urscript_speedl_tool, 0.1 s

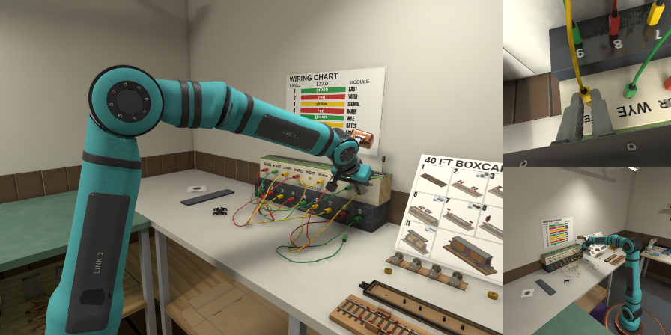R 353 276 916, 51 71 49, -70 0 72, 11. Camera 417, 0 21 98, 100 0 0

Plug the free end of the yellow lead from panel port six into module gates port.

speedl(in_tool([-0.015, 0.003, 0.017, 0.00, 0.00, 0.00]), a=5)
rq_move(255)
